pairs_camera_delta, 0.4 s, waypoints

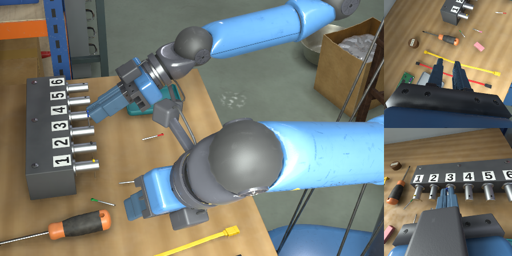R -181 -29 1036, -83 56 0, -39 -58 71, 4. L -63 104 729, -53 33 78, 81 -9 58, 24. Camera 710, 4 -78 -62

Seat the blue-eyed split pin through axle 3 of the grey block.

R: position x=-1 y=+7 z=+6 rotation rx=+2.2 ry=+3.6 rz=-4.4 grip=-4
